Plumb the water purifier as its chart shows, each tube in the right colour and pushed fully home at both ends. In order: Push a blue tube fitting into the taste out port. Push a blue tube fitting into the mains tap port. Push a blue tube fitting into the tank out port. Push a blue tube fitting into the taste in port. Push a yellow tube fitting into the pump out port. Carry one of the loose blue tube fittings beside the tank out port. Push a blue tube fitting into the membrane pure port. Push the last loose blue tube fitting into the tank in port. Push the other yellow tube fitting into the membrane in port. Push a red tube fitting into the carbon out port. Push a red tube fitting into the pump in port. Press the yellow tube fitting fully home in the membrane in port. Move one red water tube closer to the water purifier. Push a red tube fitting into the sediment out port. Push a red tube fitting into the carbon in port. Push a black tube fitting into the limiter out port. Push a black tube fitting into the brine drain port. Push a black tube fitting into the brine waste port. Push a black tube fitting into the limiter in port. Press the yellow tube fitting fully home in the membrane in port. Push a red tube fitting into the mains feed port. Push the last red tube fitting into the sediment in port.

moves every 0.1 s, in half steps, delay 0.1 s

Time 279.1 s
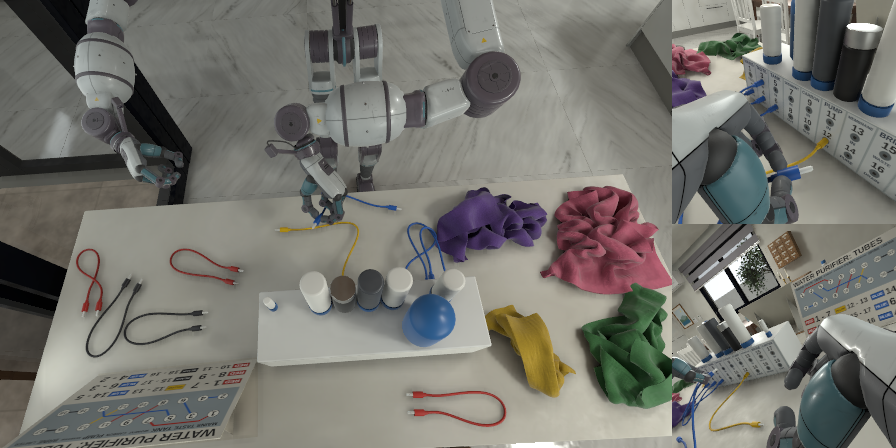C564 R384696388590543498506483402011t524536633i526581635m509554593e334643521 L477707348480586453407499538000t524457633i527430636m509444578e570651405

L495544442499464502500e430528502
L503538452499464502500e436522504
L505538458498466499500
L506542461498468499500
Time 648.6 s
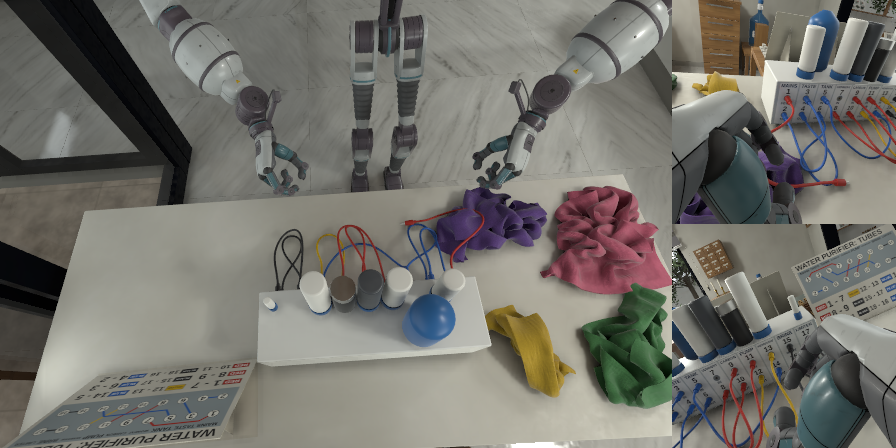C564 R465699376573555461461488409012t524535633i526581636m509554593e369621495 L584705382435576493495504600012t524465633i526419635m508445593e697605468

R488500507e498514525 L488502497500500496500e494500487
R487500506498496499500e499514528 L486500496
R487498506e500518529 L487500494
R487498506498496499500e500520533 L485502493501498498500
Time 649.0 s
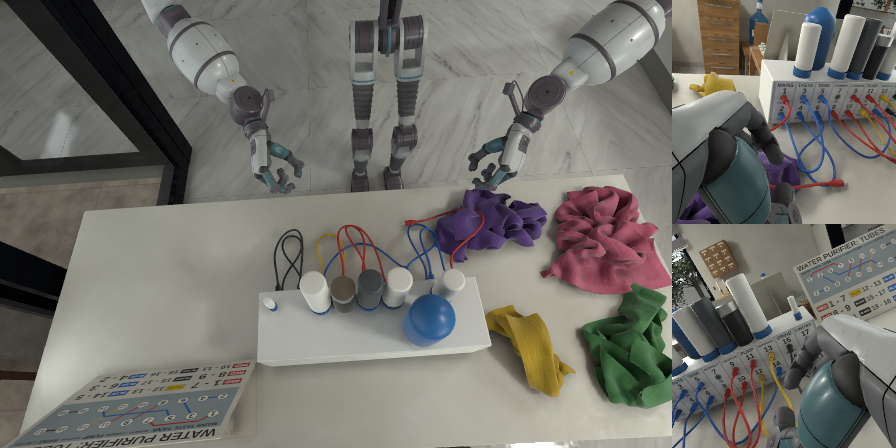C564 R463699377575554463464487408012t524535633i526581636m509554593e368624501 L581705381436577493495505600012t524465633i526419635m508445593e696605465

R485502509501496498500e501518532 L486506496e491504485
R482496505498496499500e501516532 L483498494501500498500e493504488
R486500507498494499500e504520531 L484502495502500497500e493504486
R485502509e504522531 L486504496
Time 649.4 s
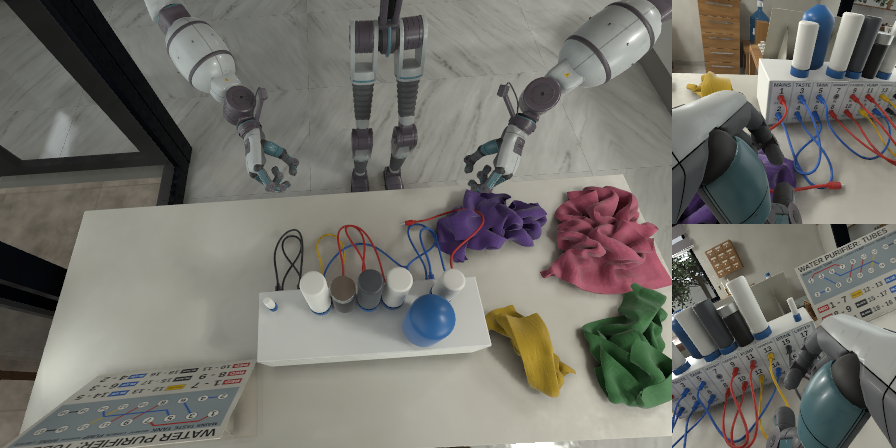C564 R460698379577554465466487407012t524535633i526581636m509554593e368628507 L578706380437578494495503600012t524465633i526419635m508445593e694606462

R484496506498496499500 L484500495499500497500
R486498507498496499500 L484502495
R484500506498496499500 L484502495501500498500
R484500506499496497500 L484502495501500498500
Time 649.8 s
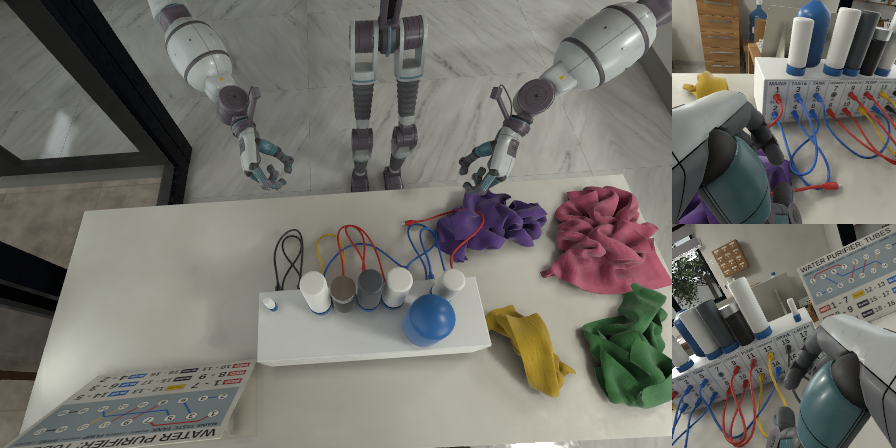C564 R456698381578553467470486406012t524535633i526581636m509554593e369632514 L575706379439579494495503600012t524465633i526419635m508445593e692606458

R486500507499496497500 L484502495499500497500
R484500506498496499500 L484502495500500496500
R463498517498488499500e519544552 L464508486502500494500e473506461
R435498532498480496500e527556572 L435516475503500492500e450514434
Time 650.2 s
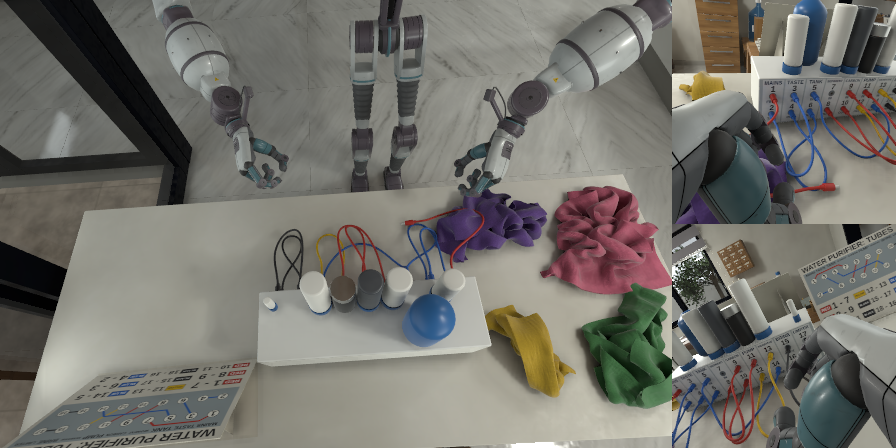C564 R453698383580552470473486405012t524535633i526581636m509554593e371637520 L571707377441580494495503600012t524465633i526419635m508445593e689606454

R414498542495474492500e522540566 L419534467504500491500
R407494545495472490500e512518544 L418542461504500491500
R412494541497472491500 L433558464503498492500
R423494538497474491500 L452564467500498496500
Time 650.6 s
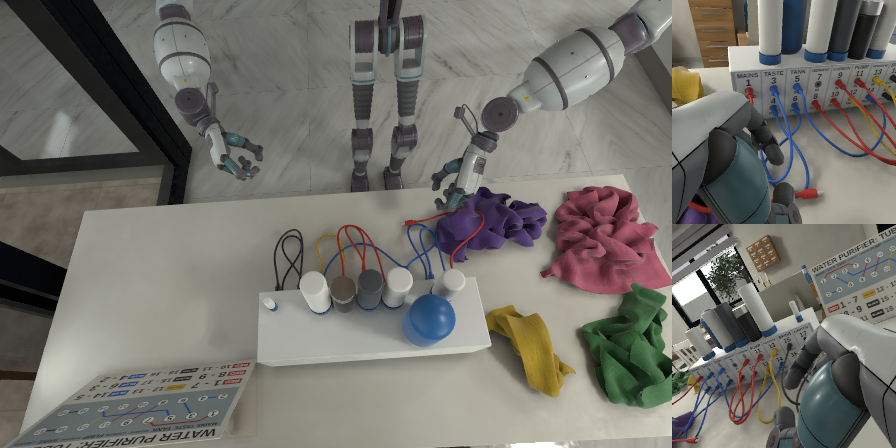C564 R435697392587547484490484402012t524535633i526581636m509554593e375645533 L555715370446584497495500600012t524465633i526419635m508445593e676609438

R439492532497478493500 L471558474
R452494526498482496500 L485548483500500500500e470534483
R470496517499488497500 L492532490
hold
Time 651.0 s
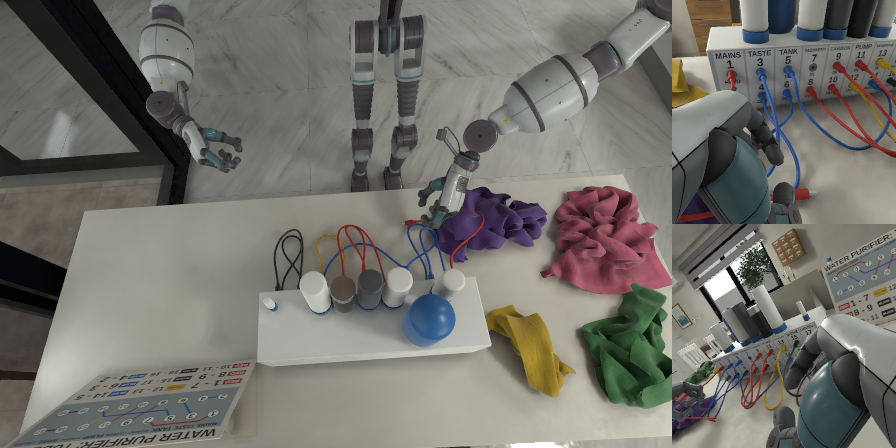C564 R423695399590544495503482402012t524535633i526581636m509554593e375646534 L549726365447585498495500600012t524465633i526419635m508445593e666618430

hold
R501500498
hold
hold
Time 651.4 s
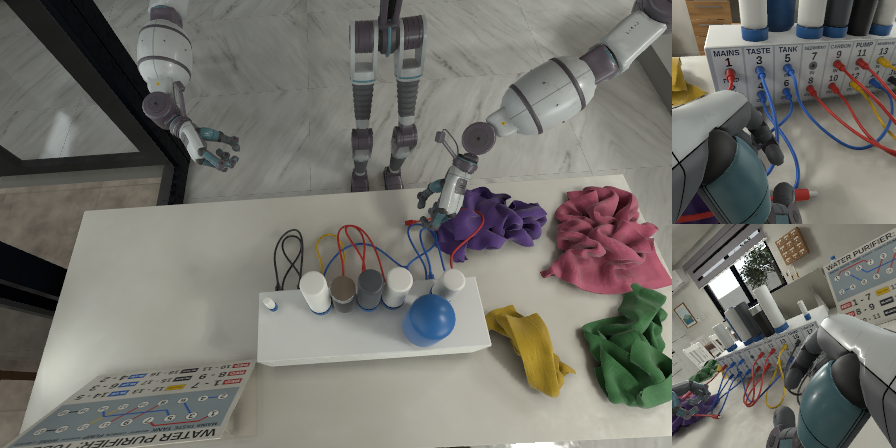C564 R422695399590543496505482402012t524535633i526581636m509554593e375646534 L549727365447585497495500600012t524465633i526419635m508445593e665619430

L487508499497500493500
L476516497496502488500
L473532497497502486500
L481544497498502489500e464524479
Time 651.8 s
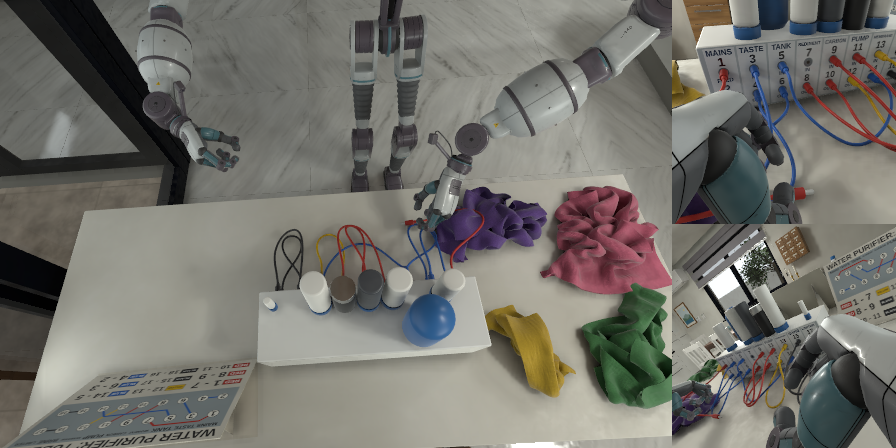C564 R422695399590543497505483402012t524535633i526581636m509554593e375646534 L546730364451587496496502600012t524465633i526419635m508445593e662620427

L490550501e476532489
L498544499498500499500e487532499
L503530499e493524503
L500516500
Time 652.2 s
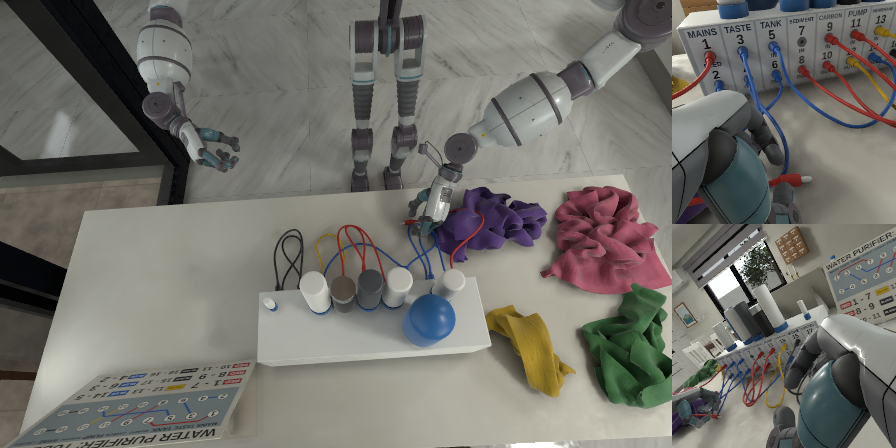C564 R422695399590543497505483402012t524535633i526581636m509554593e375646534 L545740364454589496496503600012t524465633i526419635m508445593e656626425

L499510502
L500508500
hold
hold
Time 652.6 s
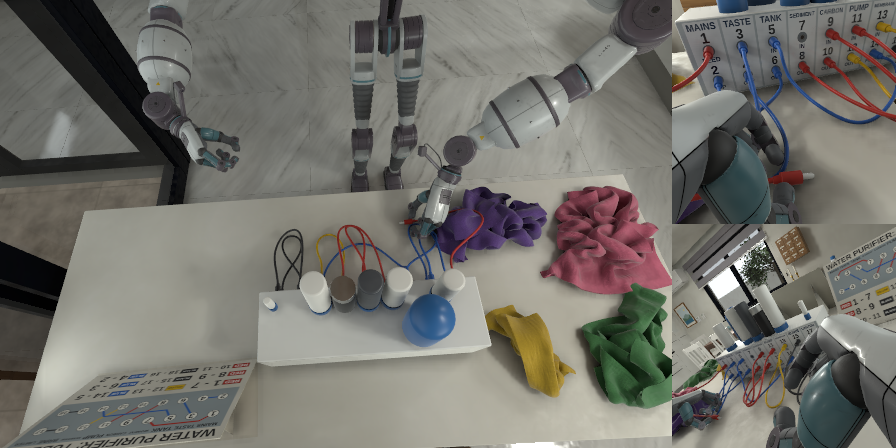C564 R422695399590543497505483402012t524535633i526581636m509554593e375646534 L544741364454589495496503600012t524465633i526419635m508445593e656627425

Lm500501500
Li499500501
hold
Lm501500500
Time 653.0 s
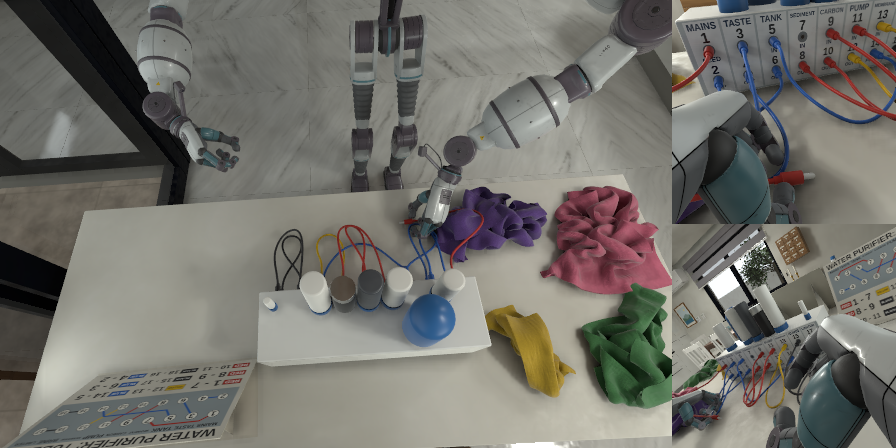C564 R422695399590543497505483402012t524535633i526581636m509554593e375646534 L545741364454589495496503600012t524465633i526419636m508446593e656628425

Lt500499500i500503499
L500492500
L499484502t500494498i501507497m500500497
L500480500t500498500i500501500m499500500
